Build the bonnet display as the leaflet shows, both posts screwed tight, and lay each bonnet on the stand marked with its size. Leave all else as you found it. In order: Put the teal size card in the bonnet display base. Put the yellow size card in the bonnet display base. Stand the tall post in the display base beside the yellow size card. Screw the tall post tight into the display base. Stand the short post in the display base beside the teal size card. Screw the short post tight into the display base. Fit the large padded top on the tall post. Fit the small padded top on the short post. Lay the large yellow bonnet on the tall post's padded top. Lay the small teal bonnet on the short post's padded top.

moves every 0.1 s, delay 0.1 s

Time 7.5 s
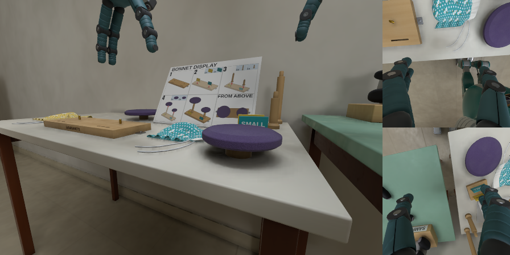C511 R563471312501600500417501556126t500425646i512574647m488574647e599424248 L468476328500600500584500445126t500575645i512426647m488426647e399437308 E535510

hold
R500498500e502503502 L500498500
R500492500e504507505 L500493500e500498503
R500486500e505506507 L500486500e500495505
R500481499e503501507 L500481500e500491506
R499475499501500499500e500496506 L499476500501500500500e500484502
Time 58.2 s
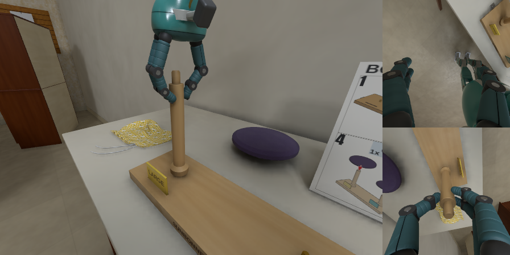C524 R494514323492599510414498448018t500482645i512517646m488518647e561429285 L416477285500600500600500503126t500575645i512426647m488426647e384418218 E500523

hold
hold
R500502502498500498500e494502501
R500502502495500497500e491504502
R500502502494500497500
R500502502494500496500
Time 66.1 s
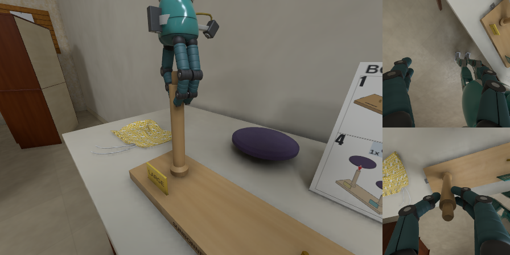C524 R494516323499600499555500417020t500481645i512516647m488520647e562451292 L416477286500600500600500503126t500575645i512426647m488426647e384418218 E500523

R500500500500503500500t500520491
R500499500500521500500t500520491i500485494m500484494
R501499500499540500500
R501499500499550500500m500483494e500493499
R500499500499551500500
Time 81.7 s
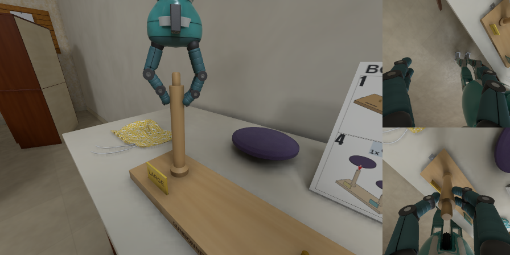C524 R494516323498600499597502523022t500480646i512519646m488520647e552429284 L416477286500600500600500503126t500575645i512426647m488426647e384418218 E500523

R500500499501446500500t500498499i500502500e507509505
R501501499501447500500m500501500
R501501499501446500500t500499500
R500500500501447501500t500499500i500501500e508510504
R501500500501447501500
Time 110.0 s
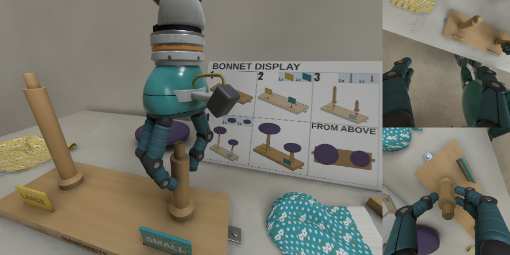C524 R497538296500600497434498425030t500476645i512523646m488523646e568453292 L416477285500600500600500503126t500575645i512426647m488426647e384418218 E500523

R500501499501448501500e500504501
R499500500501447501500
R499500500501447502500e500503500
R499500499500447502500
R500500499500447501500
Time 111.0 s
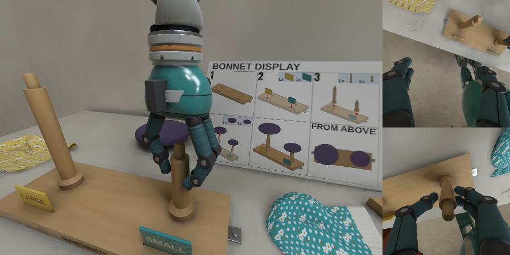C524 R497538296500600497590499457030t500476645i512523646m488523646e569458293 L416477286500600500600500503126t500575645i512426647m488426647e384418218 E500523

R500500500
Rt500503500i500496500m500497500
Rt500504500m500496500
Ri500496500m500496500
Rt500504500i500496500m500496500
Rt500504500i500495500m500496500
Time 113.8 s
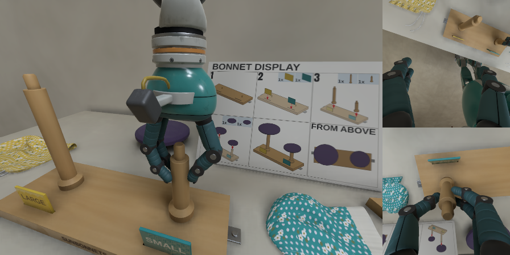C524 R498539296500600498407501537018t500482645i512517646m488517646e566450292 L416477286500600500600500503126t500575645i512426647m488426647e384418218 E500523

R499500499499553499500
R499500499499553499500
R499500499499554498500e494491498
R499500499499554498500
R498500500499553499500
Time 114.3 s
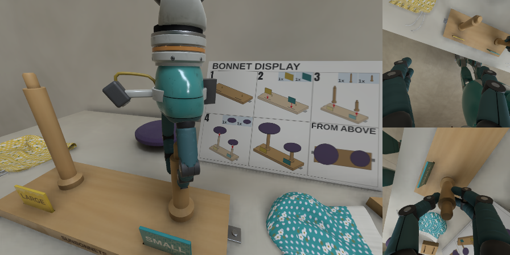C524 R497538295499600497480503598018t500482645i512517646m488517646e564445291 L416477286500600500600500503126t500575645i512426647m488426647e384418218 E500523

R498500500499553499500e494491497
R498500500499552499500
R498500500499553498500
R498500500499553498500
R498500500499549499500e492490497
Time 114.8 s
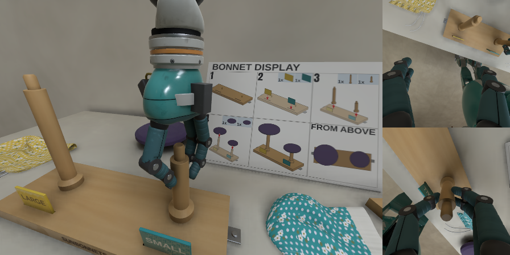C524 R497539295500600497571502570018t500482645i512517646m488517646e561441289 L416477286500600500600500503126t500575645i512426647m488426647e384418218 E500523

R499500500500531500500
R499500500500512500500
hold
hold
R499500500500498500500t500512496i500491497m500491497
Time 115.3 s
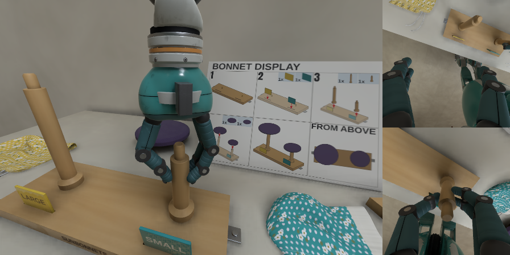C524 R497539295500600497596501529018t500482645i512517646m488517646e558438288 L416477286500600500600500503126t500575645i512426647m488426647e384418218 E500523

R499500500500494501500t500501500i500499500m500499500
R499500500500476501500t500499500i500501500m500501500
R500500499500457501500t500497500i500502500m500502500
R501500500500447502500t500496500i500503500m500503500e508510503
R501500501500445502500
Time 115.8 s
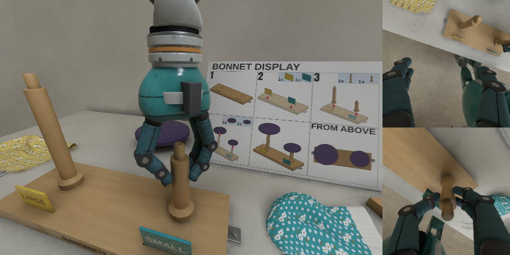C524 R497539295500600497581502559023t500480645i512521647m488519647e560440289 L416477286500600500600500503126t500575645i512426647m488426647e384418218 E500523

R501500501501446502500m500502499
R501501500501447501500e506509503
R501500500501447501500t500499500i500501500m500502500
R501500500500446501500e505507502
R501500501500446501500t500499500
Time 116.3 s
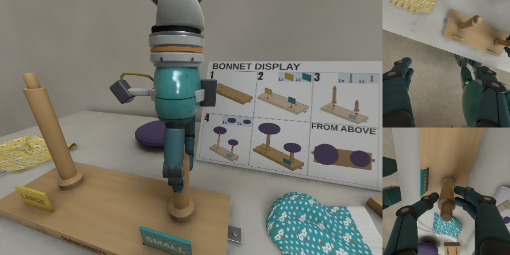C524 R497539295500600497493503600028t500477645i512522647m488522646e564445291 L416477286500600500600500503126t500575645i512426647m488426647e384418218 E500523

R500500501501446502500t500499500
R501500501501447502500e504507501
R501500501500447501500
R500500500500447501500e502506501
R500501500500447502500
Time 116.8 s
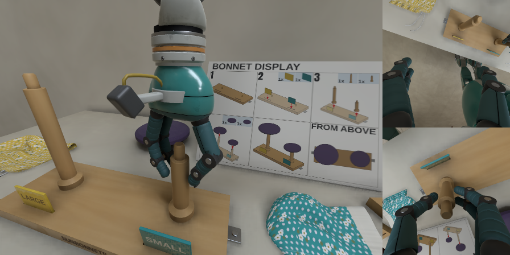C524 R497539296500600497412501547030t500476645i512523647m488523646e566449292 L416477286500600500600500503126t500575645i512426647m488426647e384418218 E500523

R500500501501446502500e502505501
R500501501501446501500
R499500501501446501500
R499500500500447501500e501505500
R500500500500446501500
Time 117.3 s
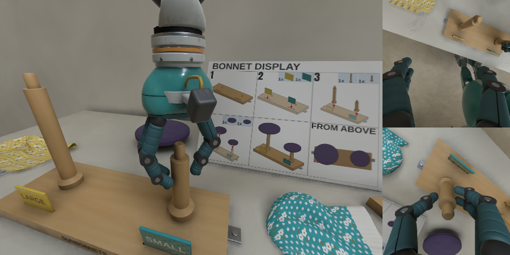C524 R497539296499600497412498452030t500476645i512523647m488523646e567453292 L416477286500600500600500503126t500575645i512426647m488426647e384418218 E500523

R499499500501446502500
R499501500500446502500e501505501
R499500500500447501500
R499500500501447502500
R499500500501447502500e501503500
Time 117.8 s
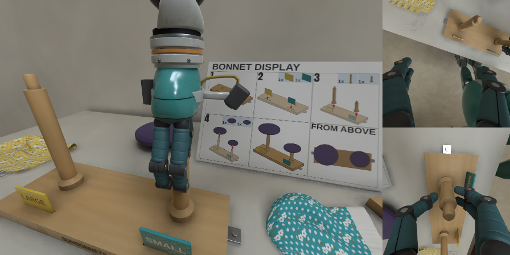C524 R497539296500600497494497400030t500476645i512523647m488523646e568456293 L416477286500600500600500503126t500575645i512426647m488426647e384418218 E500523

R500500500501446501500
R499500499501446501500
R500501499500446501500e501503501
R500500499500450502500
R500500500500469501500
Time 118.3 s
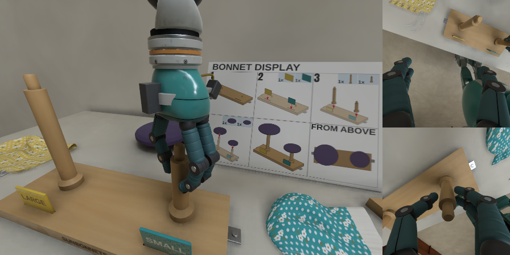C524 R497539296500600497581498441030t500476645i512523647m488523646e568458293 L416477286500600500600500503126t500575645i512426647m488426647e384418218 E500523

hold
hold
hold
Rt500505500i500494500m500496500
hold
Rt500505500i500494500m500496500
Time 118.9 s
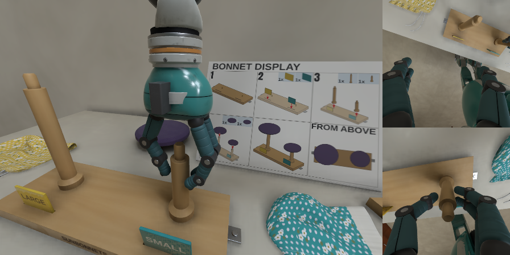C524 R497539296500600497594499465029t500477645i512522647m488522646e568459293 L416477286500600500600500503126t500575645i512426647m488426647e384418218 E500523

Rt500505500i500499499m500496500
Rt500499500m500496500
Rt500504498i500495498m500498499
Rt500513495i500488496m500492497
Rt500518492i500484495m500488495
R500499500500512500500t500517493
R500499500500533499500e499496499
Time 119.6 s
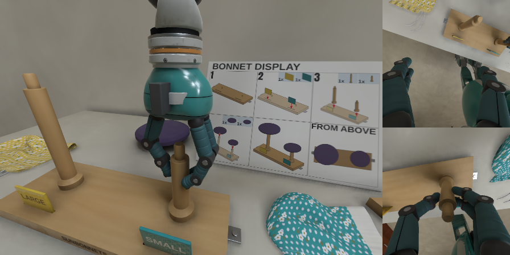C524 R497539296500600497593499463019t500482645i512518646m488518646e568459293 L416477286500600500600500503126t500575645i512426647m488426647e384418218 E500523

R500499501500548499500
R500499501500553499500t500517493m500489496e499494499
R500499500499553499500i500485495m500488496
R500499500499554499500
R500500500499554498500t500518492i500484494e499495500
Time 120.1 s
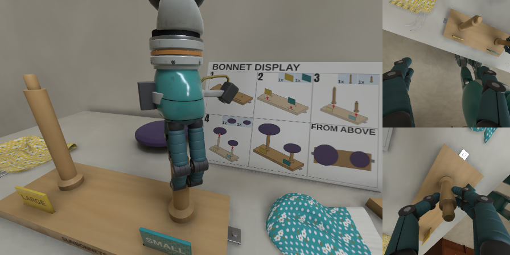C524 R497539296499600497529497404019t500482645i512518647m488517646e568457293 L416477286500600500600500503126t500575645i512426647m488426647e384418218 E500523

R501500500500553498500
R500499500500554498500m500488495
R500499500499554499500e499494499
R500499499499554499500
R500499499500554499500t500520491i500482493m500486495
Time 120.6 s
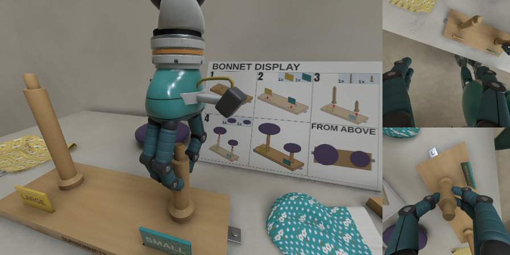C524 R497539296499600497434497425018t500482645i512518647m488517646e568455292 L416477285500600500600500503126t500575645i512426647m488426647e384418218 E500523

R500499499500553499500e498493499
R500499499499554499500t500523489i500481492m500484494
R500499499499554498500
R499499499499554498500e496493499
R499499499499553499500
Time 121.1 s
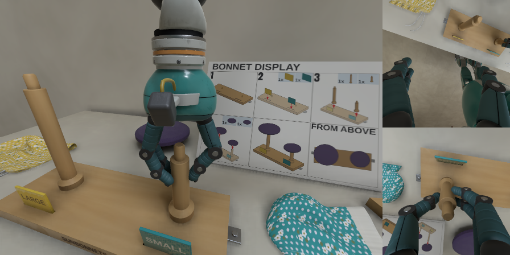C524 R498539296500600497401500515018t500482645i512517647m488517645e567452292 L416477286500600500600500503126t500575645i512426647m488426647e384418218 E500523

R499499499500553499500e497492499
R499499499499553499500
R499499499499554498500e495491498
R499499500499554498500
R499499500499554499500
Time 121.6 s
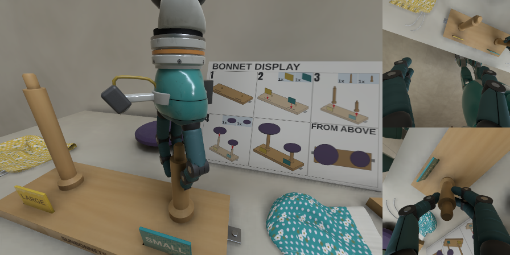C524 R497539295500600497459502591018t500482645i512517646m488517645e565448291 L416477285500600500600500503126t500575645i512426647m488426647e384418218 E500523

R499499500499554499500e495491498
R498499500499554498500
R498499500499554498500
R498499500499554499500e494490497
R499499500499553499500
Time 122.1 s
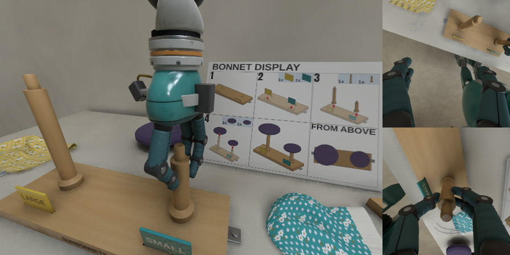C524 R497539295500600497555502583018t500482645i512517646m488517645e562444290 L416477286500600500600500503126t500575645i512426647m488426647e384418218 E500523

R498499500499553499500
R499499500500542499500
R499499500500521500500
hold
hold
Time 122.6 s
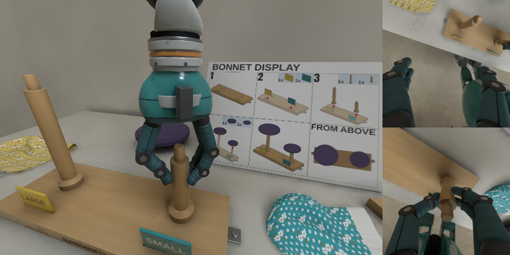C524 R497540295500600498595501530018t500482645i512517646m488517645e559440289 L416478286500600500600500503126t500575645i512426647m488426647e384418218 E500523

R499499500500498500500t500518493i500485495m500488496
R499499500500494500500t500506498i500495499m500496499
R499499500500476501500t500499500i500501500m500501500e503503501
R500500499500456502500t500498500i500502500m500502500
R500500500500446502500t500497500i500502500m500503500
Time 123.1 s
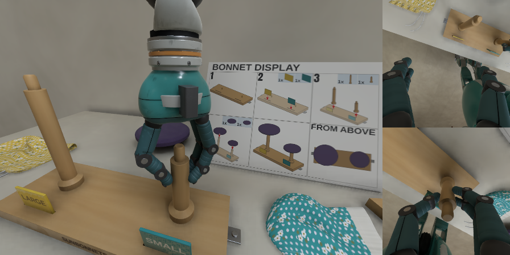C524 R497539295500600498586501551022t500481645i512520647m488519646e559440289 L416478285500600500600500503126t500575645i512426647m488426647e384418218 E500523

R501500500500445501500t500497499i500502499e507510503
R501500500500446501500m500501499
R501501500501445502500t500499500e506508502
R502501500501445502500
R502500500501446501500i500501500
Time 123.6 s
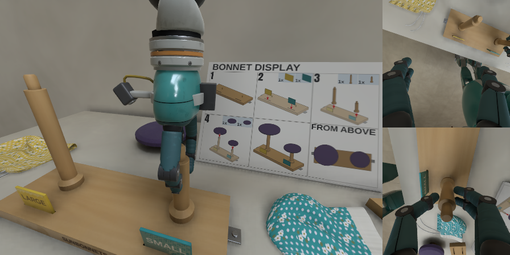C524 R497539295499600497501503600027t500478645i512522646m488521645e563446291 L416478286500600500600500503126t500575645i512426647m488426647e384418218 E500523

R501500501500446501500t500499501m500501501e504507502
R500500501500446501500m500502501
R500500501501446501500t500498500
R500500501501445502500t500499500e504506501
R501500501500445502500
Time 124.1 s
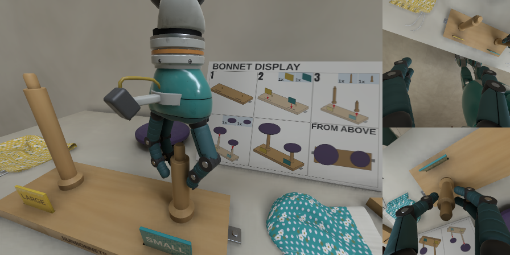C524 R497539296500600498416501554030t500476645i512523646m488523646e566450292 L416477286500600500600500503126t500575645i512426647m488426647e384418218 E500523

R500500501500446501500
R500500501501446501500e501505501
R499500500501445502500
R499500500500445502500e501504500
R500500500500446501500
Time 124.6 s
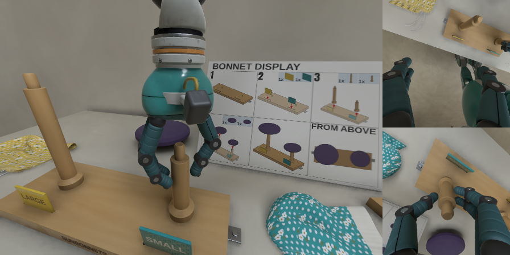C524 R497539296499600497410498456030t500476645i512523646m488523646e567453292 L416477286500600500600500503126t500575645i512426647m488426647e384418218 E500523

R499500501501446501500
R499501500501446502500e501505501
R499500500501445502500
R500499500501445501500
R500500500501446501500e500503500
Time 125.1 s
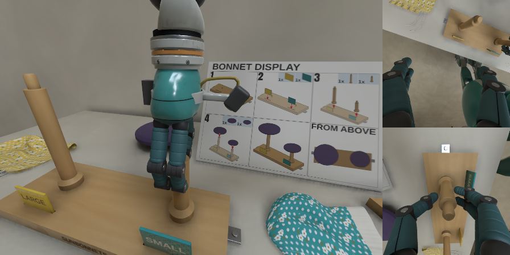C524 R497539296499600497490497401030t500476645i512523646m488523646e568456293 L416477286500600500600500503126t500575645i512426647m488426647e384418218 E500523

R499500500500446501500
R499500499500446501500
R500501499500446502500e501504501
R500500499501445502500
R500499499501449502500
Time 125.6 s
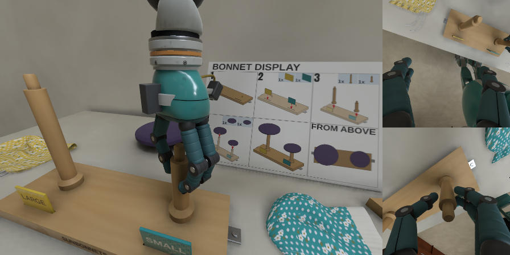C524 R497539296500600497579498439030t500476645i512523646m488523646e568458293 L416477286500600500600500503126t500575645i512426647m488426647e384418218 E500523

R499499500500468501500
R500500500500489500500
hold
hold
Rt500504500i500497500m500497500
Rt500505500i500496500m500496500
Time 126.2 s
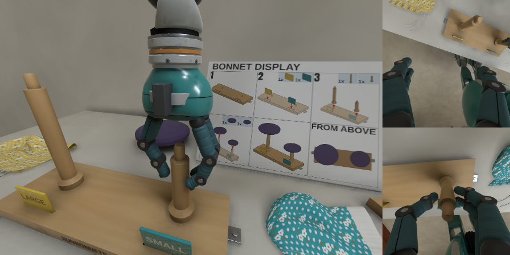C524 R496539295500600497596500473030t500476645i512523646m488523646e569459293 L416477286500600500600500503126t500575645i512426647m488426647e384418218 E500523

Rt500505500i500496500
Rt500505500i500496500m500496500
Rt500500501i500501500m500496500
Rt500499500m500496500
Rt500509496i500493498m500495498
Rt500518493i500487496m500490496
